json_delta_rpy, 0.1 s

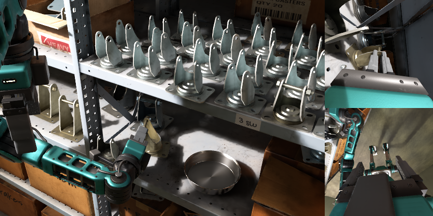R 345 -34 348, 0 0 -100, 0 -100 0, 94. L 574 248 84, 42 91 1, 32 -16 93, 12. Camera 450 -533 684, 19 82 -55, 97 -23 1

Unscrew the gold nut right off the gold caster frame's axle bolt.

{"left": {"position": {"x": 0.4, "y": 0.0, "z": -0.4}, "rotation": {"roll": -4.5, "pitch": -10.1, "yaw": 0.6}, "grip": 0.08}}
